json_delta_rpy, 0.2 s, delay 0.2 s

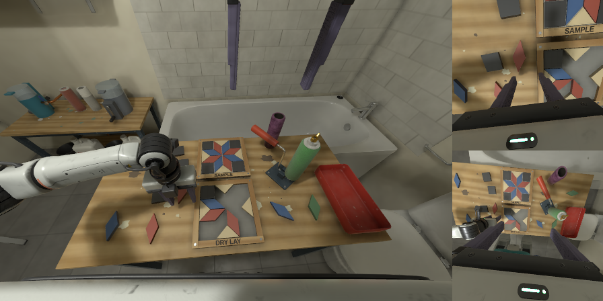R 432 -84 430, 0 0 -100, 0 -100 0, 128. L 350 147 61, 0 0 -100, 14 -99 0, 61. Base. Head 0 50. Camera 147 0 564, 64 0 -77, 0 -100 0

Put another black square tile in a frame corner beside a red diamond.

{"left": {"position": {"x": 13.0, "y": 38.4, "z": -7.4}, "rotation": {"roll": 0.4, "pitch": 0.0, "yaw": 0.8}}}
